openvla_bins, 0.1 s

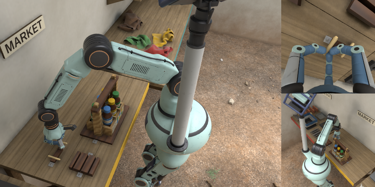R -406 246 1140, -7 70 71, -35 65 -67, 7, tips 0 -14 131, 10 7 129, -5 7 132. Base. Camera 1041, 8 -72 -69

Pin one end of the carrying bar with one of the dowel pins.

135 112 131 128 128 128 0 128 128 128 128 128 128 128 128 128 128 128 128
